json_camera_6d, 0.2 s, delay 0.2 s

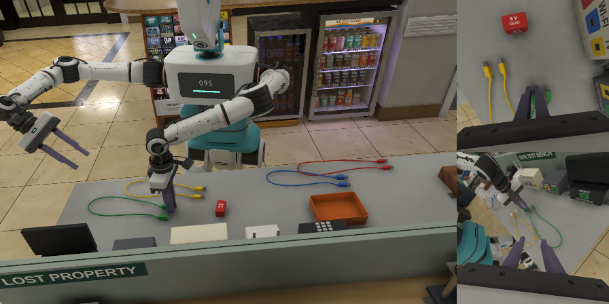R -478 24 1019, 74 60 31, -61 79 -9, 44. L -185 180 1032, 5 81 59, -15 59 -80, 10. Base. Camera 762, -5 -81 -59
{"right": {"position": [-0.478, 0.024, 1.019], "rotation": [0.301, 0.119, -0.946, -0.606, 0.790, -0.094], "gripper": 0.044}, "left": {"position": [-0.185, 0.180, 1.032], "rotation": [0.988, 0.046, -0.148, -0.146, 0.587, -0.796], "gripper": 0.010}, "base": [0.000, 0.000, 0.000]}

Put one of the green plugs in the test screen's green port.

{"right": {"position": [-0.471, 0.028, 1.015], "rotation": [0.285, 0.133, -0.949, -0.613, 0.786, -0.074], "gripper": 0.044}, "left": {"position": [-0.211, 0.150, 1.002], "rotation": [0.955, 0.158, -0.251, -0.296, 0.454, -0.840], "gripper": 0.000}, "base": [0.000, 0.000, 0.000]}
